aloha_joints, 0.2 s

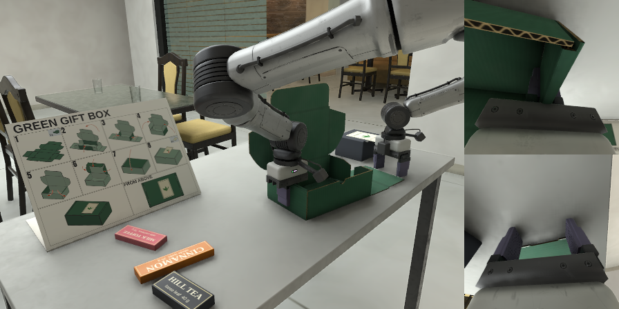R joints 58 38 -92 85 67 -68 -37, 505 -227 14, -3 -1 -100, -100 2 3, 78. L joints 69 37 -108 94 68 -62 69, 476 195 29, 0 0 -100, -8 100 0, 9. Torso joints 414. Base. Camera -226 707 458, 84 -43 -33, -46 -89 -3
[1.197, 0.649, -1.886, 1.638, 1.193, -1.074, 1.211, 0.09, 1.012, 0.665, -1.598, 1.480, 1.161, -1.195, -0.646, 0.83, 0.414, 0.000, 0.000, 0.000]

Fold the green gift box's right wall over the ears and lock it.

[1.188, 0.647, -1.889, 1.629, 1.188, -1.064, 1.212, 0.07, 1.021, 0.648, -1.596, 1.456, 1.208, -1.216, -0.719, 0.83, 0.413, 0.000, 0.000, 0.000]
